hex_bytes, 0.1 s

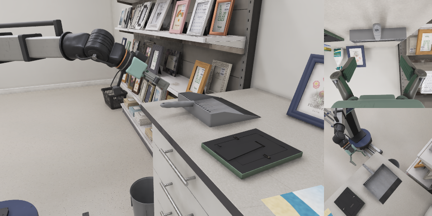R -3 194 738, 77 56 31, -37 0 93, 96. Base. Camera 1225, 0 36 93, 100 1 0

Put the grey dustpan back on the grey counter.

7FE8017D18068117F9000800800800
